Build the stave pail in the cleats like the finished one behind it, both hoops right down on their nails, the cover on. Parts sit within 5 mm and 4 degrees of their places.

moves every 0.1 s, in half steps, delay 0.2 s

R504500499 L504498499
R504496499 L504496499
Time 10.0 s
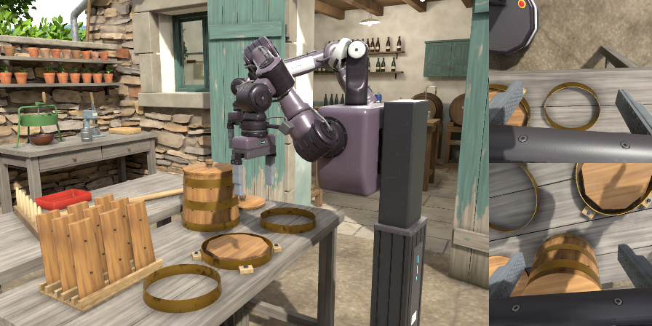C511 R498559635500600500436500423110e584478638 L505564492500600500436500423110e515481568

R504488499e490496498 L504490501e498492498
R504480501e490484498 L504480501e498480498
R504470501e490476498 L504470499e496470499
R504462501e490470498 L504462499e498464498
R504454499e491466497 L504454499e500460500
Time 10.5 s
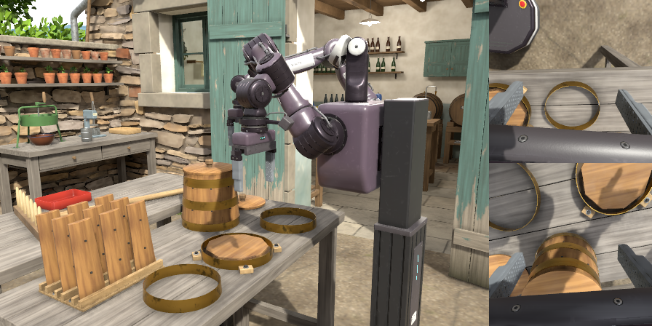C511 R498556635500600500436500423110e585476638 L505561492500600500436500423110e515478568

R504450499e491464495 L504450499e502458500
R504452499e491464495 L504452501e502458500
R504458501e490466498 L504456501e500460498
R504460501e490466498 L502460500e498460498
R502460500e490466498 L502460500e498460498
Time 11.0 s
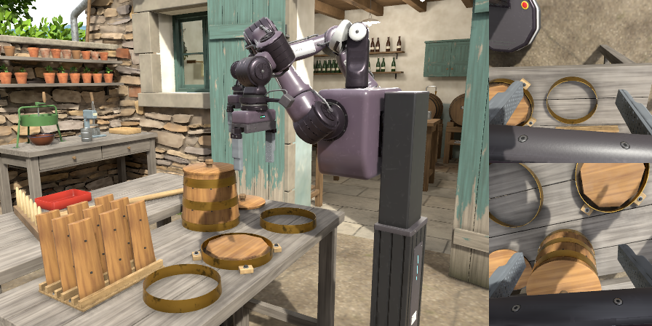C511 R498543635500600500436500423110e585464637 L505548492500600500436500423110e516467569

R504458499e490466498 L504458499e498460498
R504460501e490466500 L504460501e496462499
R504460501e490466498 L504458501e498462498
R504462501e490468498 L504460501e498462498
R504460499e490468498 L504460499e498462498
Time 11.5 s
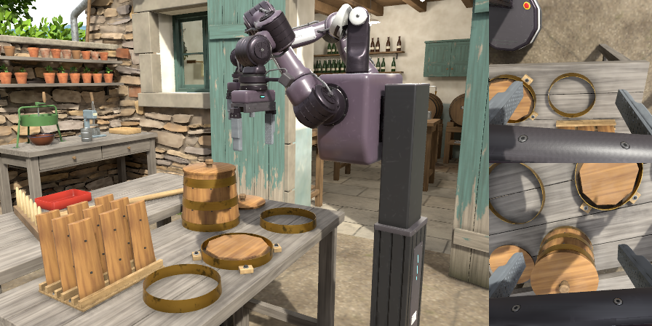C511 R498532635500600500436500423110e585453638 L505537492500600500436500423110e516456569

R504460499e490468498 L504460499e498462498
R504462499e488468498 L504462499e498462498
R504462501e488468498 L504462499e498462498
R504460501e490468498 L504460501e498462498
R504460501e490468498 L504460501e498462498
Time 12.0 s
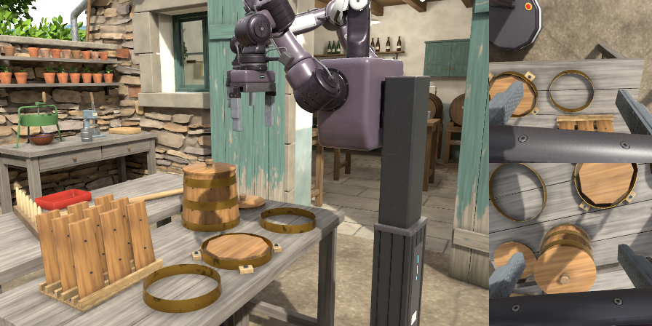C511 R498521635500600500436500423110e585442638 L505526492500600500436500423110e516445569

R506462499e490468498 L506460499e496462499
R506462499e490468498 L506460499e498462498
R504460499e488468498 L504462499e498462498
R504458501e488466498 L504460501e498460498
R504460501e488466498 L504460501e496460499
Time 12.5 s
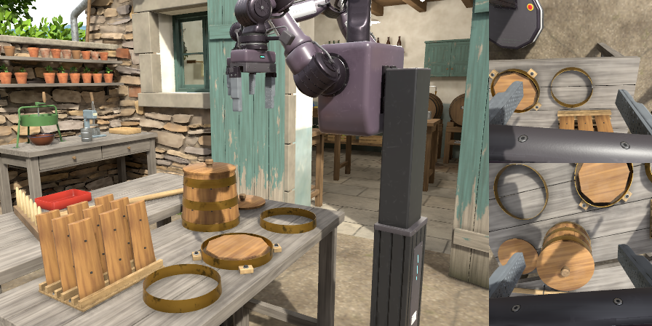C511 R498510635500600500436500423110e585431638 L505515492500600500436500423110e516434569

R504464501e488466498 L504464501e494462499
R504474499e486470500 L504472499e491464497
R504484499e486484500 L504482499e493478497
L504492499
hold
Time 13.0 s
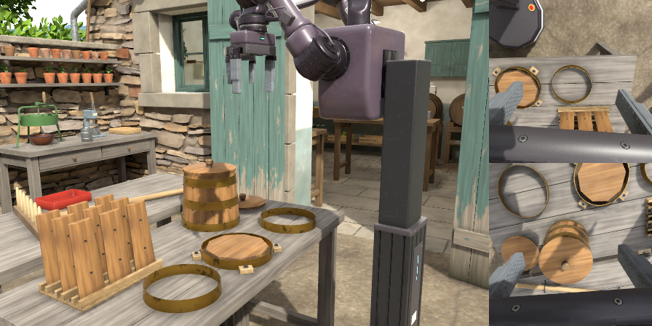C511 R498501635500600500436500423110e585420638 L505506492500600500436500423110e515423568

R506496501
hold
hold
hold
B499503498
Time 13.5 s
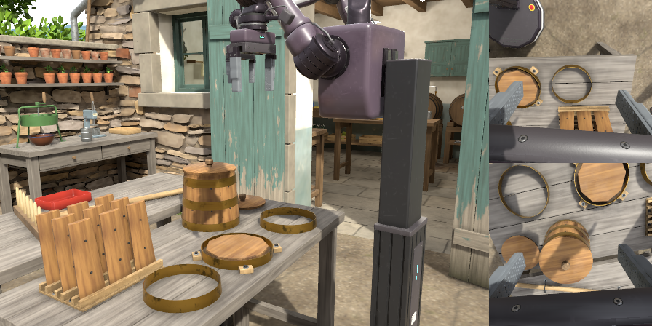C511 R498501635500600500436500423110e585419638 L505505492500600500436500423110e515422568

B497508494
B495514489
B492521484
B490527479
B489532475
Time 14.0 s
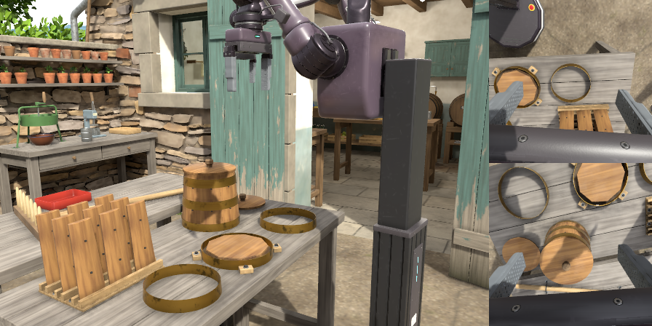C511 R498501634500600500434500425110e585419635 L502505490500600500434500425110e513422566

B487537472
B485541469
B484545465
B484548463
B483551461
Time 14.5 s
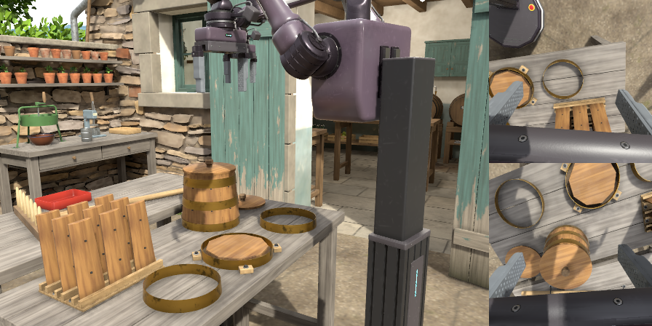C511 R497501624500600500427500432110e582420618 L485505481500600500427500432110e505422556

B482553460
B482554458
B482554458
B482554458
B482552460
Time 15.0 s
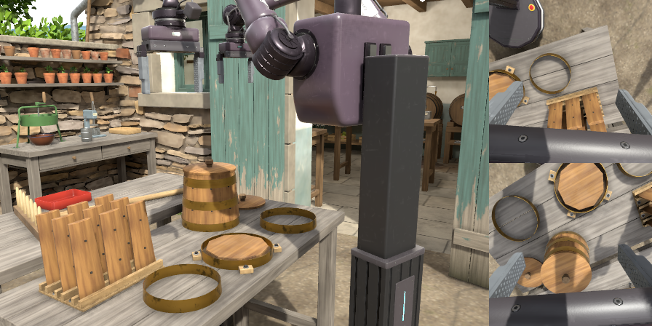C511 R493501611500600500417500444110e577420592 L459505472500600500417500444110e492422544

L504498501 B483550461
B483548463
B484546465
B485542468
B487537471
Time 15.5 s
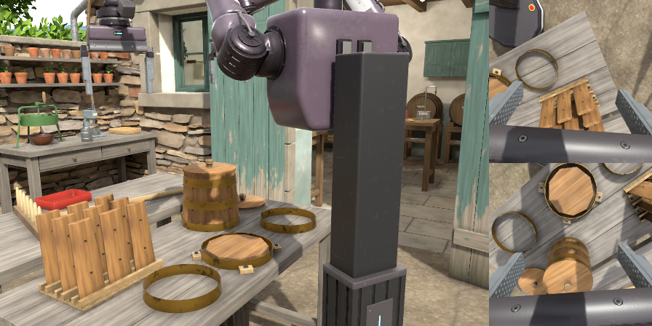C511 R488501600500600500409500458110e568420568 L433505467500600500409500458110e476422534

B489532475
B491527479
B492521484
B494515488
B497509493
